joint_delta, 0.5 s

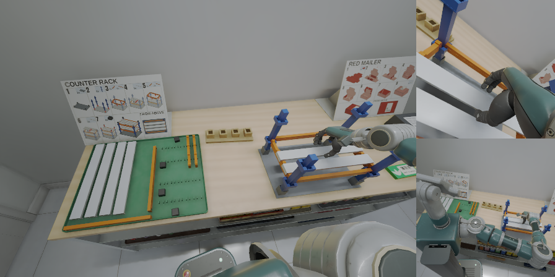R joints 96 117 -113 103 85 -36 -1, 321 -572 1003, 0 2 -100, 98 -21 0, 46, tips 15 15 124, 24 76 126, 6 76 126, -10 43 56, -22 42 51. Torso joints 817. Base. Head -19 52. Camera 121 -31 1532, 58 -20 -79, -32 -95 0

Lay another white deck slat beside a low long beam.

R506511590588521398479504t500498500i500503500m500503500r500497508l500498507 T503 B500500500
